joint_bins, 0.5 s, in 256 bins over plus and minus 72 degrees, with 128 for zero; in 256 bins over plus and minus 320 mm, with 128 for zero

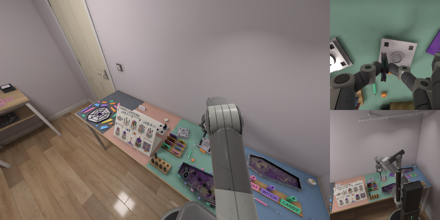R joints -38 50 -25 78 0 69 86, 662 230 142, -1 -6 -100, -7 -100 6, 8, tips 0 -17 176, 30 102 174, 0 14 178, -30 97 176. Torso joints 813. Base. Head 33 42. Camera 10 203 868, 62 41 -66, 55 -83 0

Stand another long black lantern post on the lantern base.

132 136 127 121 132 128 133 0 128 128 128 128 128 128 128 128 128 128 128 128 128 128 128 128 128 128
